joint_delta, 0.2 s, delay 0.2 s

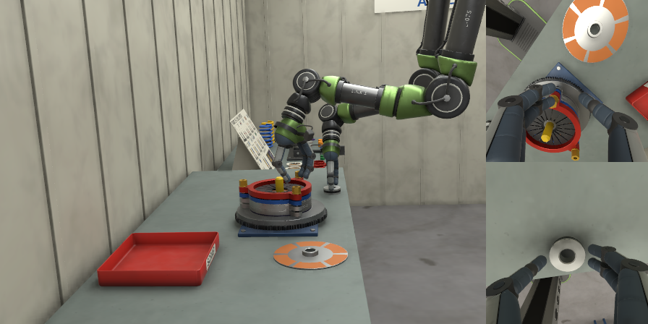R joints 23 -1 79 38 -92 68, 419 -294 33, 0 0 -100, -9 -100 0, 62, tips 0 -39 145, 12 40 147, -12 39 147. L joints -14 5 97 -27 -79 -130, 524 155 175, -7 -5 -100, 80 59 -8, 34, tips 0 26 145, 12 -25 147, -12 -25 147. Torso joints 839. Base. Camera 461 1613 519, 13 -97 -20, -99 -12 -6

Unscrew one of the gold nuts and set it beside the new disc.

R501488560502461530511t500494500i500504500m500504500 L358556430457461611501t500500500i500500500m500500500 B500500500
